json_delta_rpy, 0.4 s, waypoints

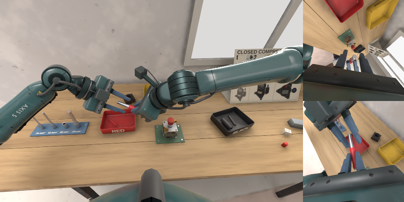R 426 52 207, 39 58 -71, 91 -36 20, 14. L 450 99 202, 20 -71 -67, 71 -36 60, 37. Base. Head 0 42. Camera 113 0 524, 74 0 -67, 0 -100 0

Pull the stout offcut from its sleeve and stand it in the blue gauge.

{"right": {"position": {"x": 0.0, "y": 0.0, "z": 0.1}, "grip": 0.00}, "left": {"position": {"x": 0.1, "y": 0.0, "z": -0.1}, "grip": 0.00}, "base": {"forward": -0.1, "left": 0.2, "turn_left": 0.0}}
